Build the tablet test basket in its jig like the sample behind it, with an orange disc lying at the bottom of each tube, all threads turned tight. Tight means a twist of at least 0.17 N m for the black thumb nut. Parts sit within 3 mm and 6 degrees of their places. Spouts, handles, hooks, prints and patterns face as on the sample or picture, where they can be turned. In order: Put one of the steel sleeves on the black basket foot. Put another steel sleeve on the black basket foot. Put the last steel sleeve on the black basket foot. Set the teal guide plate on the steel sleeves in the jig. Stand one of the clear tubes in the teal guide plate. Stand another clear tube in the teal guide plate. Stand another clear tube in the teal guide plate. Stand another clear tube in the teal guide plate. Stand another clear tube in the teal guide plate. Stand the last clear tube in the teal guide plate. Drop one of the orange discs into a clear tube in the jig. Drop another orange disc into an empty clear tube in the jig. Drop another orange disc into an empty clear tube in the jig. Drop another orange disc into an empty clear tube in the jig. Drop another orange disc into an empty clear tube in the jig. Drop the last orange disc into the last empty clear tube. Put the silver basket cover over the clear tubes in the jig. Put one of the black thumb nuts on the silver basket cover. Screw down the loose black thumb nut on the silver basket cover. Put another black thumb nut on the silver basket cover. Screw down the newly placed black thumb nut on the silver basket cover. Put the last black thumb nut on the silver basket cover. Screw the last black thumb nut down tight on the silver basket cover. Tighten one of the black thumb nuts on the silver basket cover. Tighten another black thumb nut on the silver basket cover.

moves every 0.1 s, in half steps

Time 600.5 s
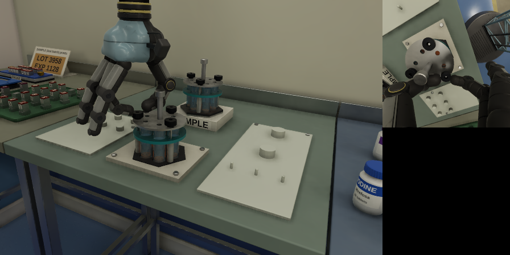C522 R474548385500600500420500440018t500477657i530597676m500519660r470600674e461369418

R500500500500414500500t500497500m500503500
R498500499500392500500i500502499m500504500r500502499
R498500499500388500500i500508496m500504500r500507496
R501500498500390500500t500499501i500515491r500515490
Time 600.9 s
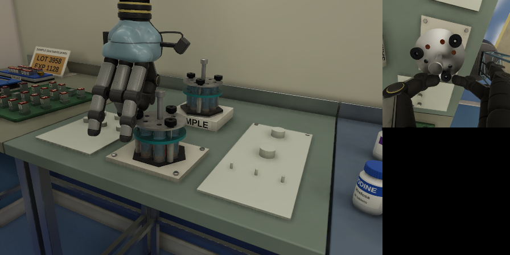C522 R473548385500600500480500402025t500474657i530600675m500522660r470602673e442377429

R501500498500390500500i500520487r500516489
R501500498501390498500i500517487r500515489
R500500500501394498500i500512490r500510492e391570528
R501500498501396498500i500507494r500507494
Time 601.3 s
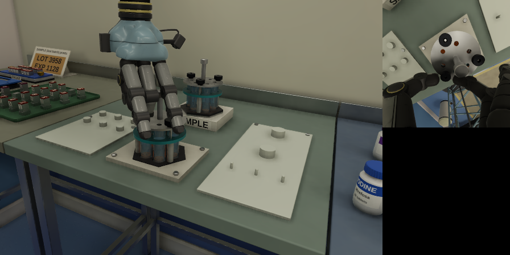C522 R474548385500600500558500419027t500474658i530620661m500524660r470620661e420391437

R501500498500398500500
R501502498500426500500r500503498e435554505
R502500501500468500500
R500500500
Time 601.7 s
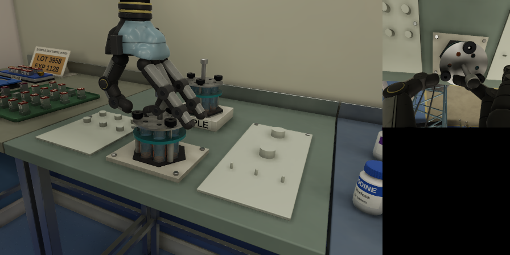C522 R474548385500600499592500460027t500474658i530624657m500524660r470625656e406402438

hold
Ri500501499
R500500500501500498500t500504500m500496500
R500500500t500505500m500495500
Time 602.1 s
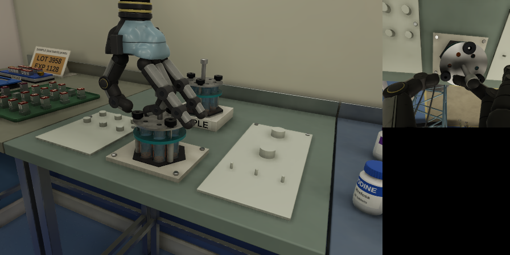C522 R474548385500600500591500460026t500474658i530625657m500523660r470625657e406402438

hold
Rt500504500m500495500
Rm500495500
R500500500t500498500m500495500
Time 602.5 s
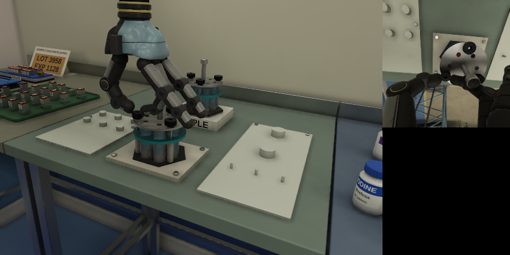C522 R474548385501600500591500460016t500478658i530625656m500517660r470625657e406402438

Rt500499500m500499500
Rt500505497i500496504m500492495r500498502
Rt500510495i500493506m500485491r500494505
Rt500513493i500493506m500480488r500491508
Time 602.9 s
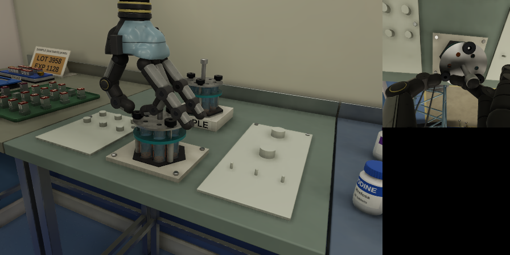C522 R474548385501600500591500459015t500478658i530621661m500517660r470621660e406402438

Ri500492506r500492507
Rt500514493i500492506m500479488r500492506
Ri500492506r500492506
Ri500492505r500494504
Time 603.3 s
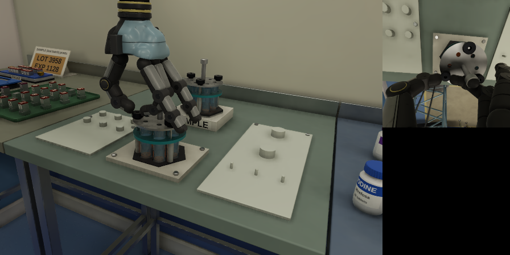C522 R474548385500600500591500459015t500478658i530613667m500517660r470610669e406402438

Ri500492505m500478487
Ri500492505
Ri500492505r500502499
R500504500
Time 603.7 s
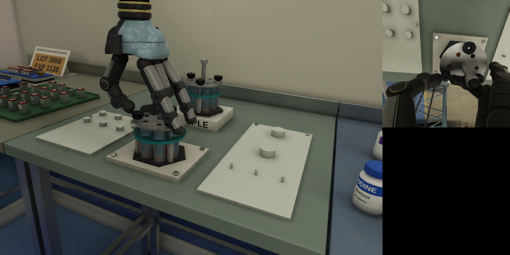C522 R474548385500600500591500459015t500479658i530602673m500517660r470605672e406402438

R500508500
R500512500500506500500
R500516500500516500500
R500516500500536500500
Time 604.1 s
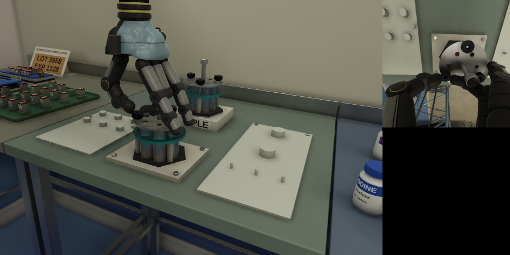C522 R474548385501600500588500452016t500478658i530600675m500517660r470607671e408401438

R500516500500560500500e552472496
R499516502499574502500e564466492
R499516502499578502500e569460490
R499514502500580500500
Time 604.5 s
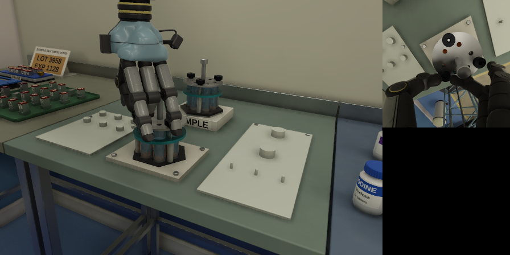C522 R474549385500600500551500414016t500478657i530600675m500517659r470607671e420391437

R499514502500580500500
R499514502500580500500
R499514502500580500500
R499514502500580500500
